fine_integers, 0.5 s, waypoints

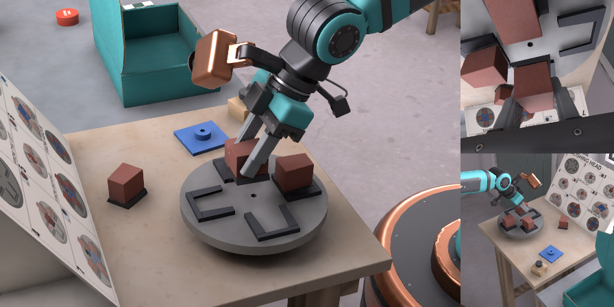R 647 -118 117, 48 -14 -86, 27 96 0, 37. Camera 1159 538 725, -48 -65 -58, -81 59 1
64742,-11769,11745,3596,25946,-1011,3655

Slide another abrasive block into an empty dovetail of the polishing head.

66462,-12227,7501,3582,25945,-1010,36
